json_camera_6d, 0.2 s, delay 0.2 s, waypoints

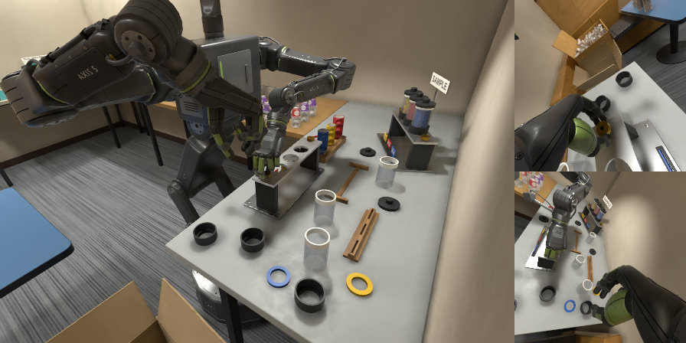R -34 -40 468, 5 85 53, 89 -28 36, 18, tips 15 30 124, 24 63 125, 6 63 125, -10 40 66, -21 39 60. L 26 4 797, 7 84 53, 46 -50 73, 22, tips 17 -28 124, 23 -65 125, 6 -65 125, -9 -41 58, -21 -40 52. Base. Camera 573, -6 -85 -53
{"right": {"position": [-0.034, -0.040, 0.468], "rotation": [-0.455, -0.450, 0.768, 0.889, -0.278, 0.364], "gripper": 0.018, "thumb": [0.015, 0.030, 0.124], "index": [0.024, 0.063, 0.125], "middle": [0.006, 0.063, 0.125], "ring": [-0.010, 0.040, 0.066], "little": [-0.021, 0.039, 0.060]}, "left": {"position": [0.026, 0.004, 0.797], "rotation": [-0.884, -0.194, 0.425, 0.462, -0.501, 0.732], "gripper": 0.022, "thumb": [0.017, -0.028, 0.124], "index": [0.023, -0.065, 0.125], "middle": [0.006, -0.065, 0.125], "ring": [-0.009, -0.041, 0.058], "little": [-0.021, -0.040, 0.052]}, "base": [0.000, 0.000, 0.000]}

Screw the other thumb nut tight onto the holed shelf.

{"right": {"position": [-0.034, -0.039, 0.467], "rotation": [-0.455, -0.450, 0.768, 0.889, -0.278, 0.364], "gripper": 0.018, "thumb": [0.015, 0.030, 0.124], "index": [0.024, 0.063, 0.125], "middle": [0.006, 0.063, 0.125], "ring": [-0.010, 0.040, 0.066], "little": [-0.021, 0.039, 0.060]}, "left": {"position": [0.025, 0.003, 0.796], "rotation": [-0.681, -0.346, 0.645, 0.729, -0.398, 0.557], "gripper": 0.007, "thumb": [0.016, -0.047, 0.118], "index": [0.022, -0.056, 0.122], "middle": [0.006, -0.056, 0.121], "ring": [-0.010, -0.041, 0.057], "little": [-0.021, -0.040, 0.052]}, "base": [0.000, 0.000, 0.000]}
